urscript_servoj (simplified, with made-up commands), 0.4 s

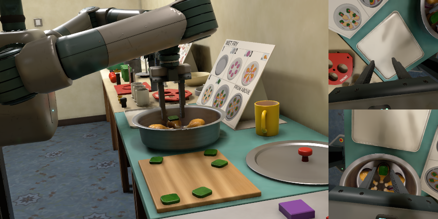R joints 104 6 -99 103 -78 80 4, 499 81 58, 0 0 -100, 100 0 0, 52. L joints 121 61 -114 120 -76 86 24, 500 347 112, 0 0 -100, -51 -86 0, 64. Torso joints 563. Base. Camera 244 -1159 391, 17 96 -24, 98 -20 -7
right: servoj([1.8083, 0.1082, -1.7362, 1.7935, -1.3683, 1.3888, 0.0767])
right: rq_move(152)
left: servoj([2.1200, 1.0699, -1.9965, 2.0867, -1.3214, 1.5032, 0.4215])
left: rq_move(127)
set_torso([0.563])
set_base([0.000, 0.000, 0.0000])

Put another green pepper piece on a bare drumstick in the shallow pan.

right: servoj([1.8722, 0.2677, -1.7020, 1.8838, -1.3131, 1.4367, 0.0953])
left: servoj([2.1201, 1.0684, -1.9964, 2.0866, -1.3211, 1.5033, 0.4227])
